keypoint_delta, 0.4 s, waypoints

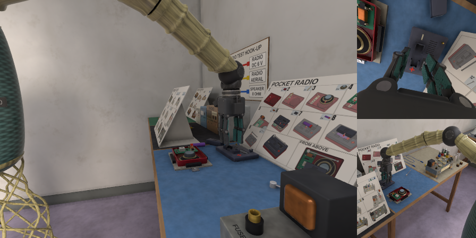R 184 174 632, 0 100 0, 97 0 25, 41. Camera 239, -1 15 99, 100 5 0

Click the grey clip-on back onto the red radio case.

R499527501500501500500501500
